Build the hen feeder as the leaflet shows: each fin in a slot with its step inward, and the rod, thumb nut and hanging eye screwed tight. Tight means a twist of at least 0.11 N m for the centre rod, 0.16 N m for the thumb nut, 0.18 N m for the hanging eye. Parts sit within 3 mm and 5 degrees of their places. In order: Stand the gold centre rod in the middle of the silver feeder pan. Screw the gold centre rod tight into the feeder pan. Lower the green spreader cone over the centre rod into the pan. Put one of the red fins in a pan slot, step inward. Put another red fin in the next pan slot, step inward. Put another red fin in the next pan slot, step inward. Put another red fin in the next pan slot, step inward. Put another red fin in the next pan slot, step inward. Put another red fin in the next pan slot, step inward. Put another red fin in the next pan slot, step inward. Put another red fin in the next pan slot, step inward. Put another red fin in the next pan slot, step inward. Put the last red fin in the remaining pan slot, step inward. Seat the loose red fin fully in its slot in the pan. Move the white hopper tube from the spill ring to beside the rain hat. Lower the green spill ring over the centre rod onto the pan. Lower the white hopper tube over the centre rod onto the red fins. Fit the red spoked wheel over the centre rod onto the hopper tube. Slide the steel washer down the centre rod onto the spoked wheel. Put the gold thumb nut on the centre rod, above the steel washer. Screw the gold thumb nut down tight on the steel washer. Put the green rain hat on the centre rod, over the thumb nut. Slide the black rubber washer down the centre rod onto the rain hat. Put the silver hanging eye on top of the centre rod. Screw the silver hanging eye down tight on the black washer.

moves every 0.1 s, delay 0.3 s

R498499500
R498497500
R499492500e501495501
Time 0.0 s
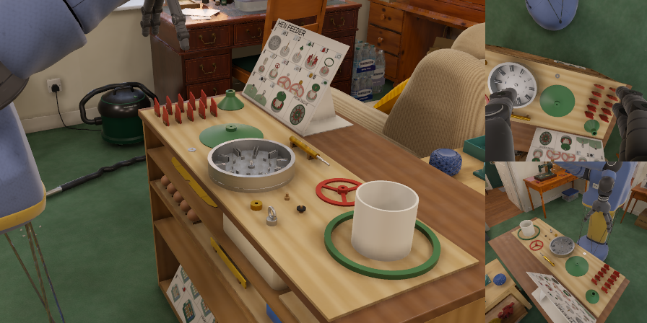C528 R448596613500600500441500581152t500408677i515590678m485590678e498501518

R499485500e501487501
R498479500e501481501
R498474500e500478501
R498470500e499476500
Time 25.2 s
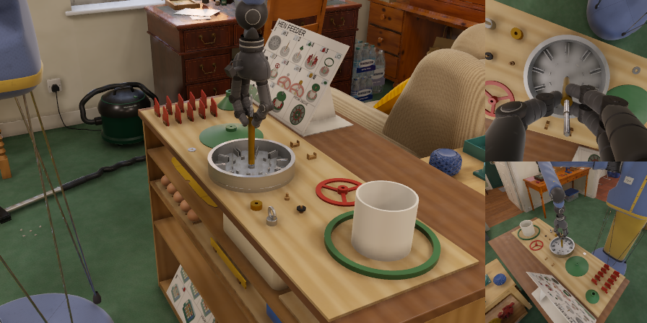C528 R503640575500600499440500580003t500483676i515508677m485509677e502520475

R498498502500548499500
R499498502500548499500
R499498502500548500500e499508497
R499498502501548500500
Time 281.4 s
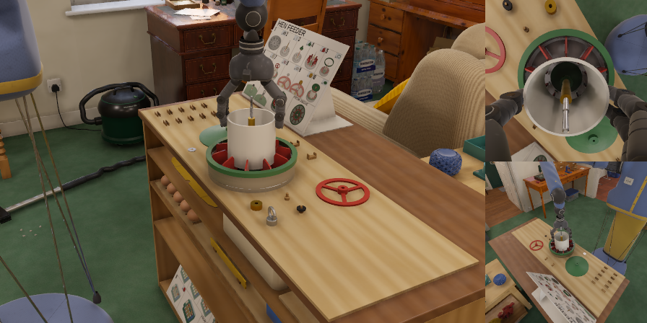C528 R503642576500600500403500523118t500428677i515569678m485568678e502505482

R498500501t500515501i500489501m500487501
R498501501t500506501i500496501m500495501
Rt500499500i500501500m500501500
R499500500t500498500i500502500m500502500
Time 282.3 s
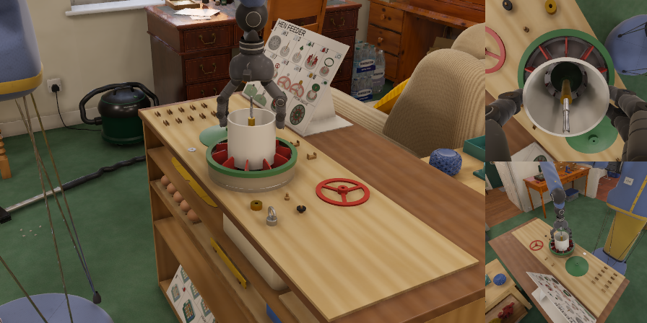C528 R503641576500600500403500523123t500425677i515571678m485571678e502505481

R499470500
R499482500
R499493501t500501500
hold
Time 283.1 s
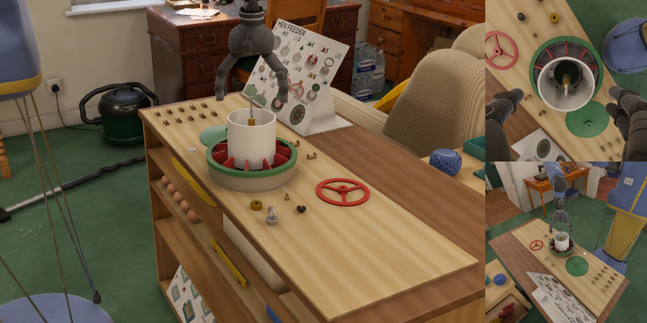C528 R503624576500600500403500523136t500420676i515578679m485578678e499495478

R524486488499505500500t500508500i500488500m500488500
R535493482499507501500t500505500i500487500m500488500e495501485
R542499479500508500500t500504500i500488500m500488500e495503485
R542506479500507499500t500506500i500488500m500488500
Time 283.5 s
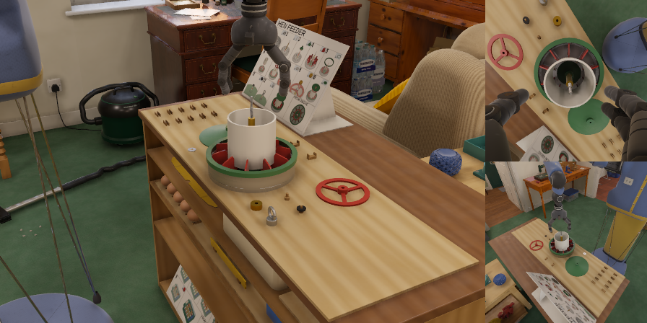C528 R506619574501600500403501525117t500430677i515569678m485569678e497493475

R539513481500507499500t500508500i500488500m500488500
R537523482500507499500t500509500i500488500m500488500
R536532482500507499500t500509500i500488500m500488500
R536541481500507499500t500509500i500488500m500488500e506523502
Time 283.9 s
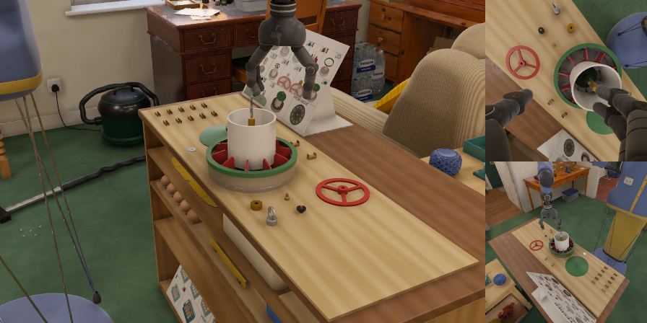C528 R523618566500600500406500534097t500436677i515555678m485555678e495494470

R537547481500507499500t500510500i500488500m500488500e507525504
R536549482500506499500t500512500i500488500m500488500e508527507
R534549482500506498500t500512500i500489500m500489500
R532548484500506498500t500512500i500495500m500495500
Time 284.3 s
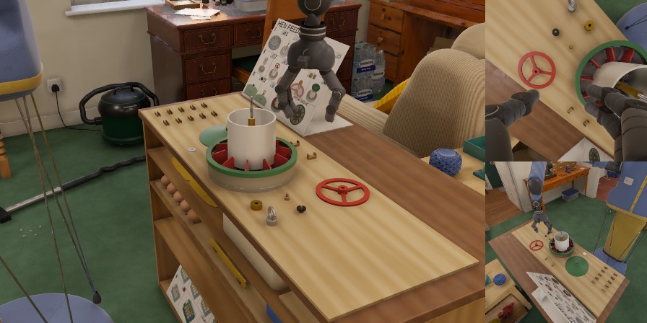C528 R539632558499600500410499544071t500447677i515540678m485540678e497502469

R528545486500505498500t500512500i500496500m500496500
R520536490500504498500t500512500
R511525495t500502499i500495499m500495499e503527503
R503512499500501499500t500502500i500499500m500499500e501521498
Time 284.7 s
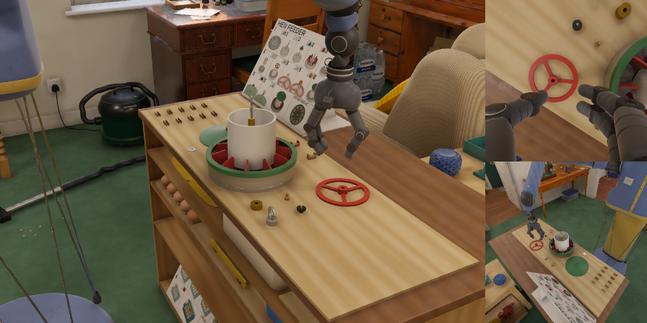C528 R554653550499600500415499552044t500461677i515528678m485528678e500513472

Rt500503499i500498499m500498499
Rt500510498i500495499m500496499
R499498501t500500501i500501500m500501500
R499500500t500502500i500499500m500498500
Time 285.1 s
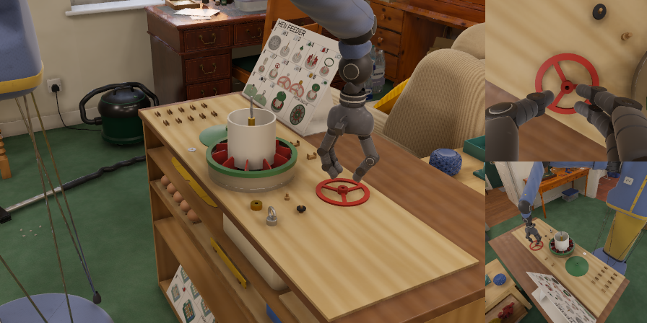C528 R560665546499600500417500555033t500469676i515524678m485524678e502522474

R499508499t500498501i500504501m500503501
R498517498
R497521498500501500500
R498519499
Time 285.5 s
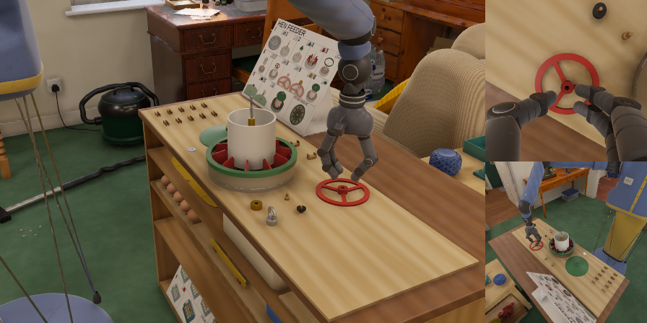C528 R560665546500600500417500555027t500473676i515523677m485523677e501523474

R499510501
hold
hold
Rt500503500i500496500m500497500
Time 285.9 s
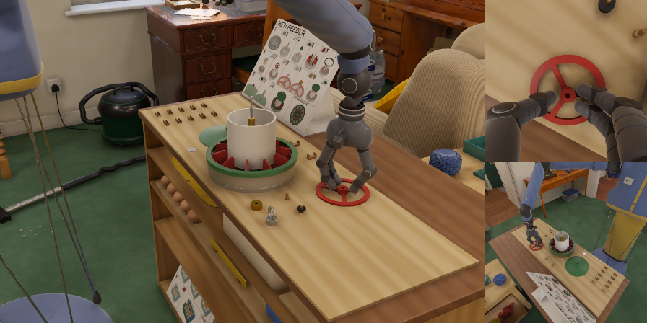C528 R560673545499600499417500556029t500473676i515526678m485525678e502528475

Rt500504500m500496500
Ri500495500
R499499500t500505500i500495500m500496500
Rt500504500i500495500m500496500
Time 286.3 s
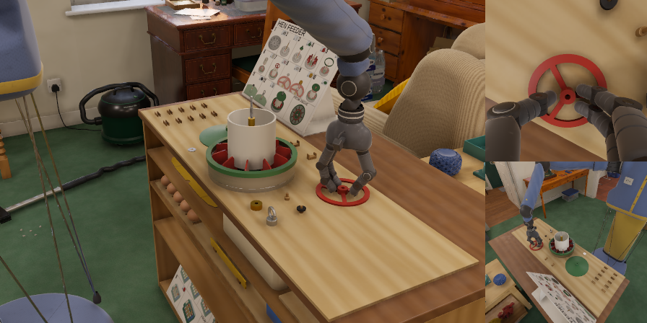C528 R560674546500600500417500556028t500474676i515525678m485524678e502528475

Rt500504500i500494499m500496500
Rt500505500i500494499m500496500
R499499500500499499500t500505500i500494499m500496500
Rt500499500i500499500m500496500
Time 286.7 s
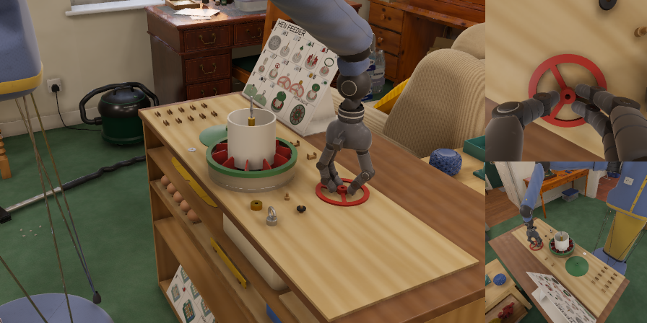C528 R560674546499600500417500556020t500479676i515524679m485519678e502528475

Rt500502499i500498499m500499499
Rt500507497i500495498m500496498
R498498500t500511496i500492497m500494497
R498490500t500513495i500491497m500493497
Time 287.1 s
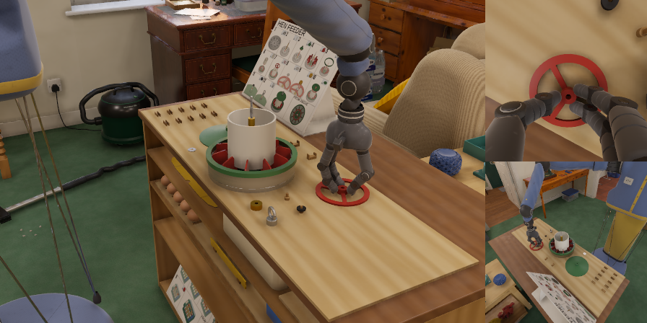C528 R560674546500600500417500556015t500480677i515521678m485516678e502528475

R497479501500501500500t500511496i500491497
R491466506m500493498e498483495
R483458511
R473452516
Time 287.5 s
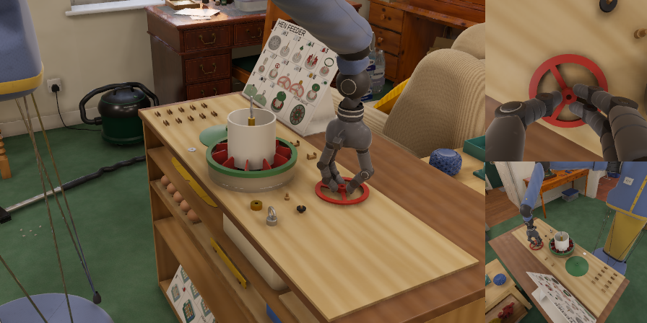C528 R560672546500600500417500556013t500483676i515520678m485515677e502528474

R467449519
R464448522e496476496
R462448523e497475500
R461448524e497478500
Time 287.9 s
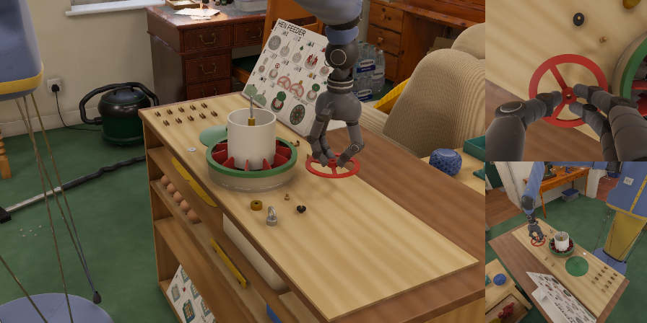C528 R552654551501600500417501556013t500483676i515520678m485515678e500519470

R461451524e498479503
R460455523e499480507
R461459523e499481507
R461468523
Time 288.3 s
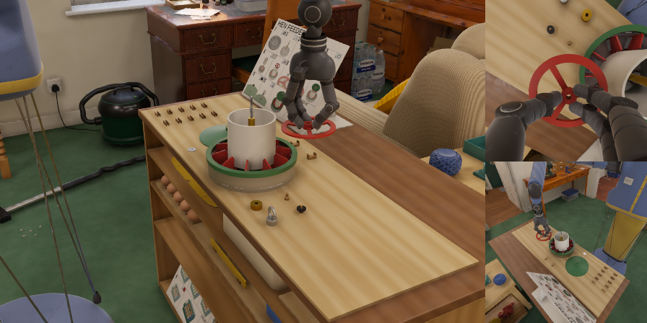C528 R537633560501600500417501556013t500483676i515520678m485515678e498509468

R461478524499500502500e503482518
R461488525e504478523
R462495524e504485521
R469503517e504497513
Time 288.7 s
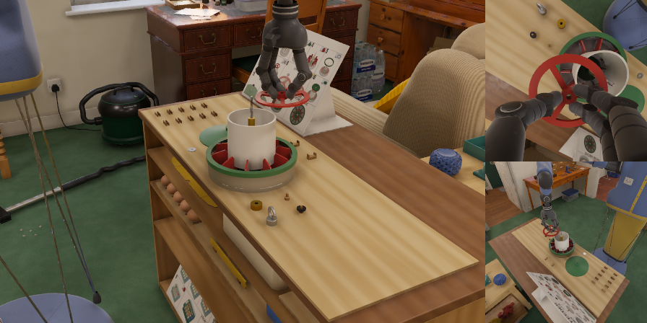C528 R521618570501600500417501556013t500483676i515520678m485515678e497500470

R480506511
R491505505
hold
hold
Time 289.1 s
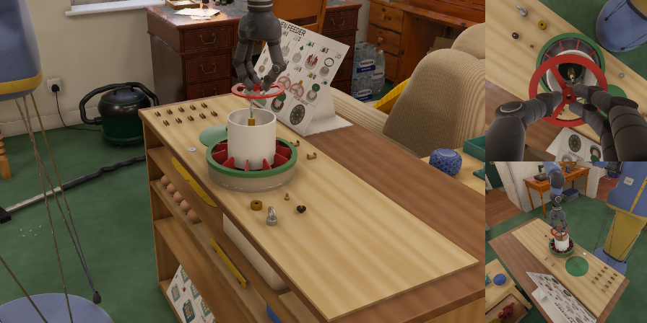C528 R508618578500600499417501556013t500483676i515520678m485515678e499493479

hold
hold
hold
hold
R498498500
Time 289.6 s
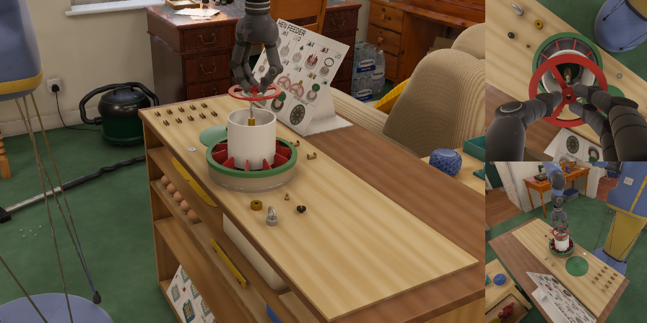C528 R507619579499600499417500556013t500483676i515520678m485515678e499494480

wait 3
R496498497501500500500
R494498493502500501500
R494498490502500501500
R495499492502500500500
R496500496
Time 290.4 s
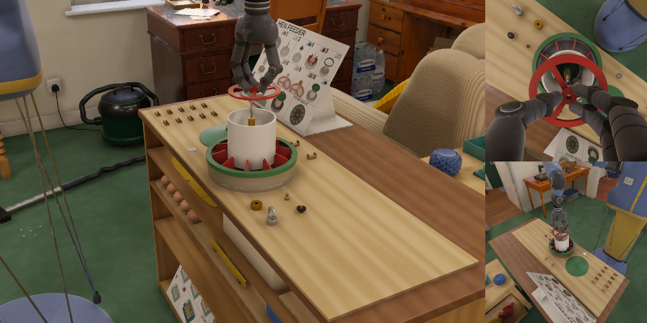C528 R506619579499600500417500556013t500483676i515520678m485515678e499494479

R497502499
R498506501
R499510501
R499513501
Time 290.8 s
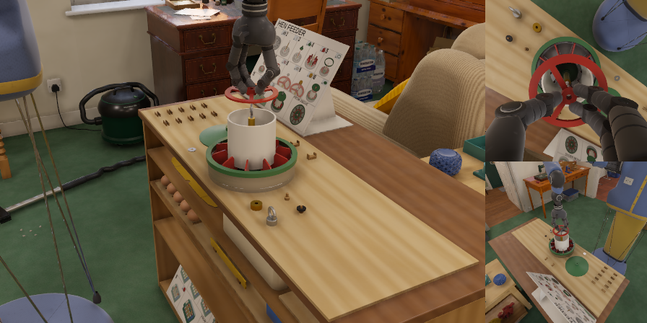C528 R504619575499600503417498556013t500483676i515520678m485515678e497496473

R498513501
R498513500
R498513500e502508500
R499513501e502507501
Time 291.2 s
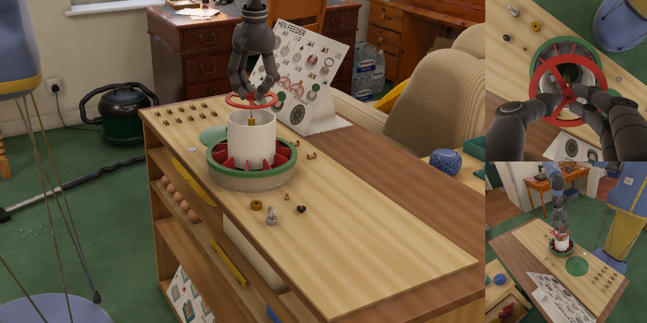C528 R504623575499600502417498556013t500483676i515520678m485515678e498499474

R499513501e502508501
R498513500
R498511500
R499506501
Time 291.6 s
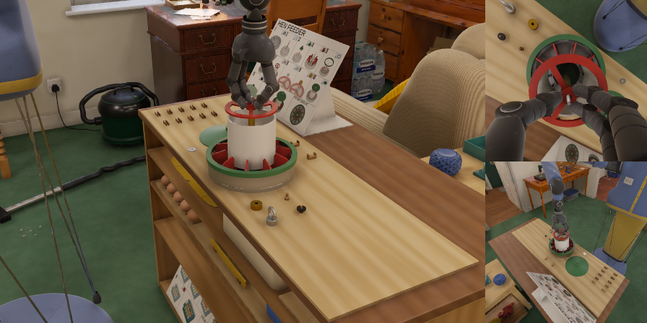C528 R504629575499600502417498556013t500483676i515520678m485515678e499501475

hold
hold
R498498500
hold
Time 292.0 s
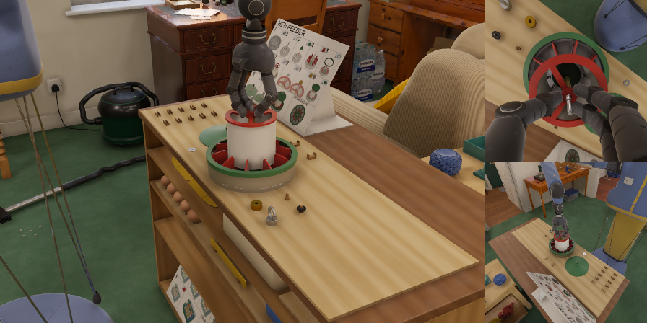C528 R504635575499600502417498556013t500483676i515520678m485515678e500504476

hold
Rt500505499i500495499m500496499
Rt500499500i500499500m500499500
Rt500499500i500501500m500501500
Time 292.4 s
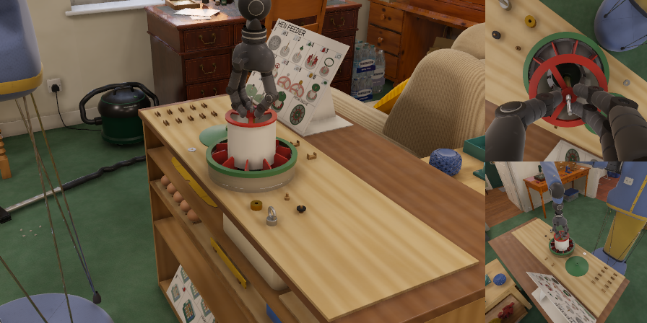C528 R504635575499600502417498556013t500483676i515520678m485515678e500504476

R499497501t500498500i500503500m500503500
R499488501t500497500i500504500m500504500
R498476501t500492500i500507500m500509500
R498464500m500508500e494484492
R497458500i500502500e492478492
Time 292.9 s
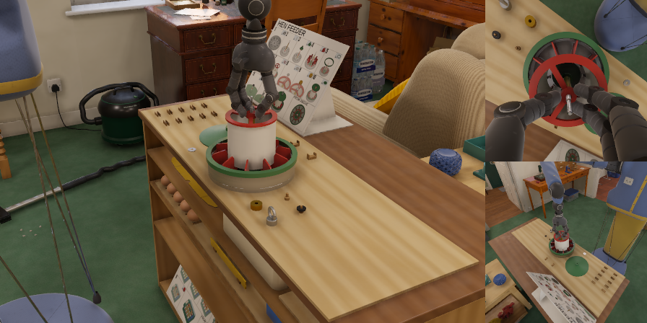C528 R504634575499600502417498556016t500481676i515521678m485516678e500504476

R493464505t500498500
R487477510499498501500
R479493517499496501500
R472507523499495500500
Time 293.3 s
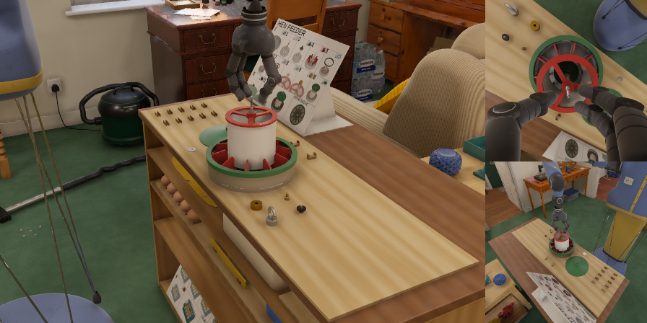C528 R504624575499600503417498556030t500473677i515528678m485525678e497497473

R464521528499494499500e514508535
R460531531500493499500e515512543
R458539532500493500500
R458543531500493500500
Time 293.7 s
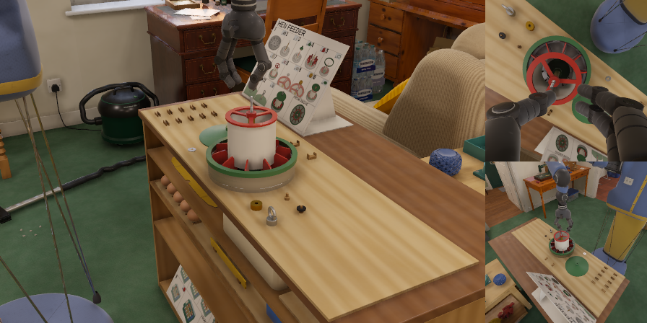C528 R496617582499600502415498552032t500472677i515527678m485526678e499494480

R459543530500493500500
R459544530500493500500e511532553
R462542529500493499500e508531552
R466539526500494499500e505532546
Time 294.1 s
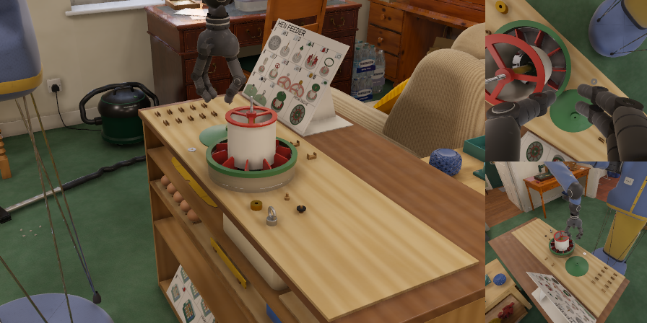C528 R480633595499600500410499544032t500472677i515527678m485526678e506501501

R474532519501496500500e502530532
R485523511501498500500e501520517
R493512504e500512506
hold
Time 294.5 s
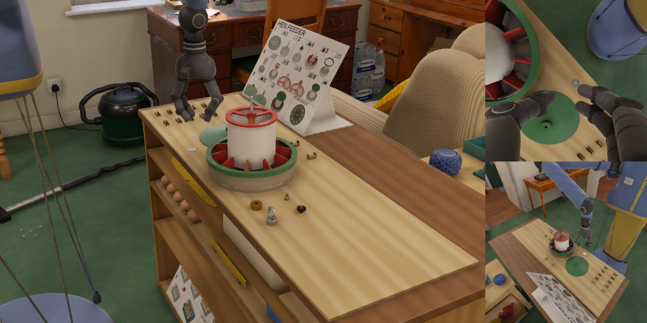C528 R465652607500600499406500535032t500472677i515527678m485526678e510514525

hold
hold
Rt500499500m500501500
Rt500490503i500509503m500509503
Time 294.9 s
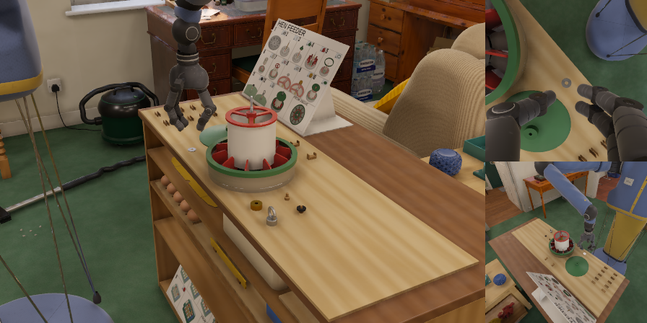C528 R461658610500600500406500533032t500472677i515527678m485526678e510520530

Rt500471506i500528505m500528505
Rt500453504i500550503m500550503
Rt500450497i500551497m500551497
Rt500467495i500532495m500533495
Rt500483496i500518495m500518495
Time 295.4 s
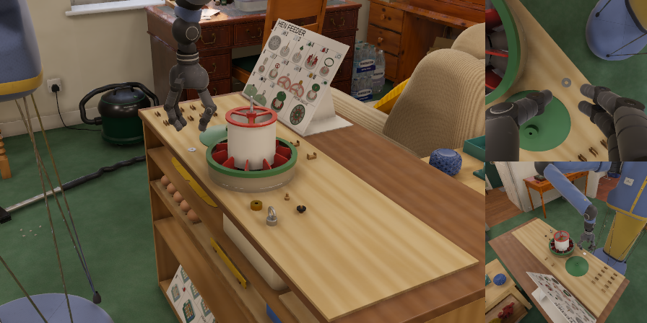C528 R461658610500600500406500533054t500461680i515537682m485537681e510520530

Rt500492498
Rt500494498
Rt500502499i500496500m500496500
Rt500512500i500488500m500488500
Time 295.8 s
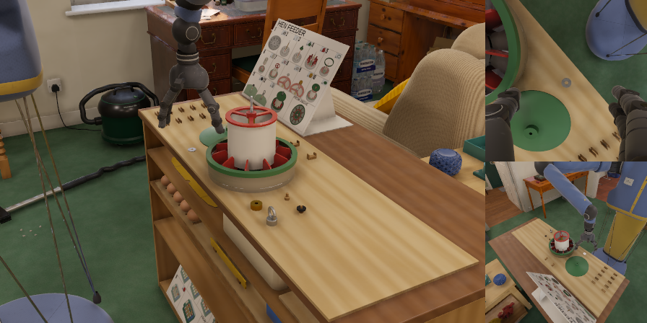C528 R461658610500600500406500533152t500412678i515586679m485586679e510520530

Rm500488500
Rt500510499i500490499m500489499
Rt500507499i500490499m500489499
Rt500506500i500489500m500489500
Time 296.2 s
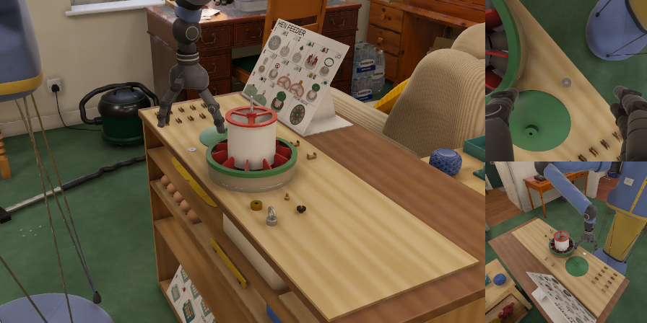C528 R461658610500600500406500533148t500413677i515584679m485584679e510520530

Rt500506500i500488500m500488500
Rt500507500i500488500m500487500
Rt500508500i500488500m500488500
Rt500508500i500488500m500488500
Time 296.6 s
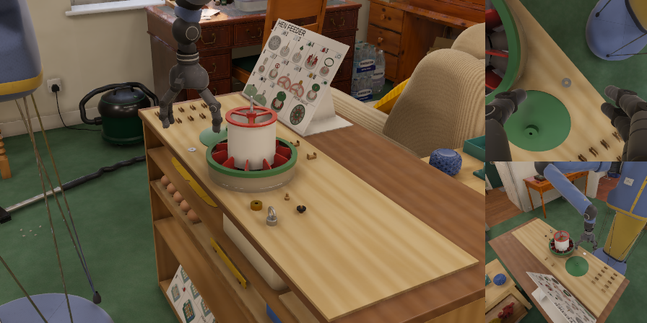C528 R461658610500600500406500533122t500425677i515570678m485569678e510520530

Rt500509500i500488500m500487498
Rt500509500i500488496m500488493
Rt500510500i500488490m500488487
Rt500510500i500487483m500488485
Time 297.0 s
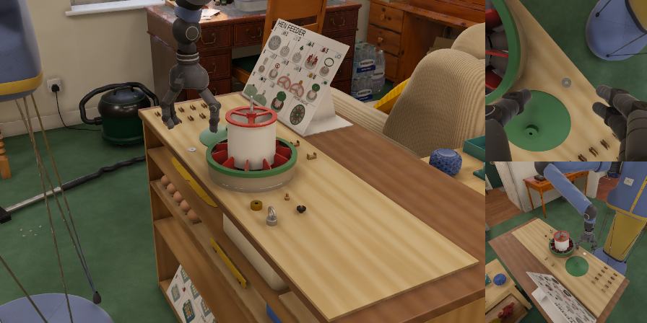C528 R461658610500600500406500533098t500434677i515556678m485554678e510520530

Rt500509499i500489486m500489489
Rt500511492i500490492m500491495
Rt500512487i500497498m500498499
Rt500513484i500495500m500497500
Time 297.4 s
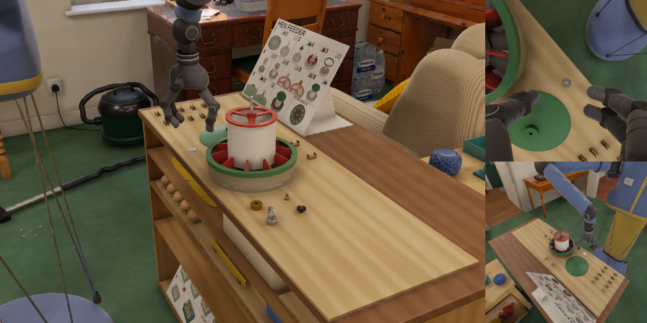C528 R461658610500600500406500533069t500446677i515538668m485537665e510520530

Rt500512489i500497500
Rt500509494
Rt500500503
Rt500497504i500497499m500497499
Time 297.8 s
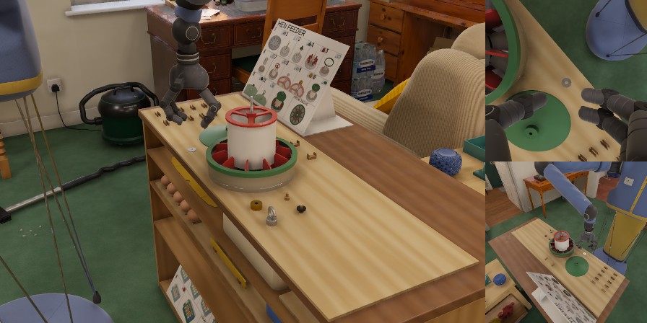C528 R461658610500600500406500533046t500462664i515530660m485530660e510520530

Rt500499499i500499500m500499500
hold
Rt500502497i500501500m500501500
Rt500503499
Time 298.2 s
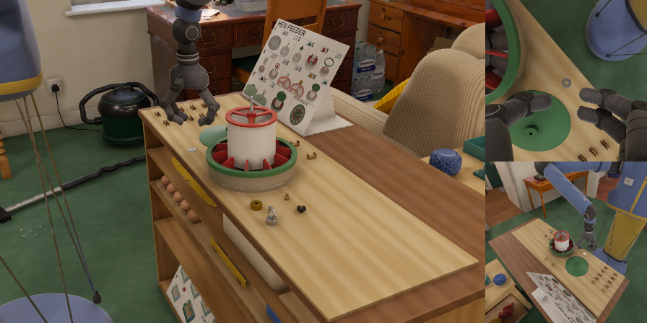C528 R461658610500600500406500533039t500466662i515527660m485527660e510520530

R498501500t500503500
R498509500
R499517500
R499524500
R499527500
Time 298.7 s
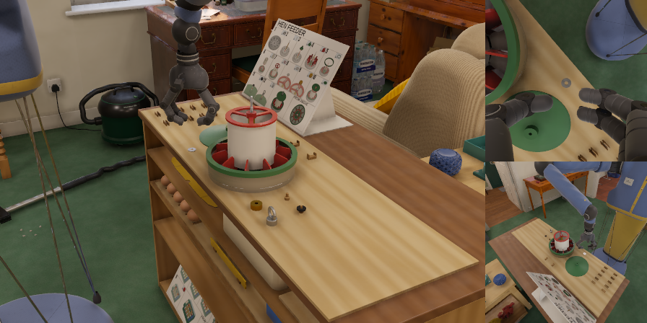C528 R461659610500600500406500533035t500470659i515527660m485527660e510520530

R498528500e501521501
R499527500
R499523500
R498518500
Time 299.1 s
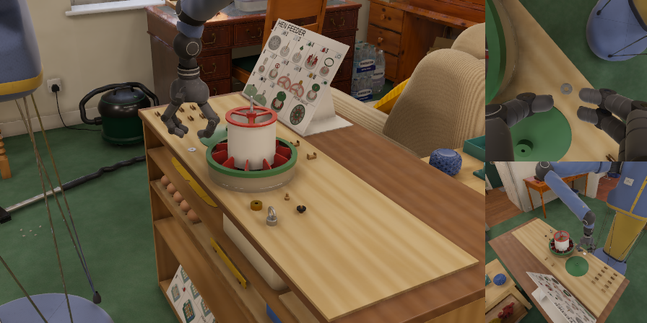C528 R461670609500600500406500533034t500471659i515527660m485527660e510528531

R499508500
hold
R499500500
hold
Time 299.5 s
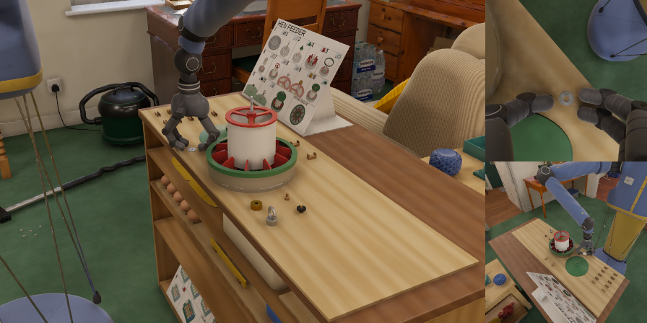C528 R461679609500600500405500533034t500471658i515527660m485527660e510535533

Rt500504500i500496500m500496500
hold
Rt500504500i500496500m500495500
R498499501t500504500i500496500m500496500
Ri500496500m500496500
Rt500503500i500496500m500496500
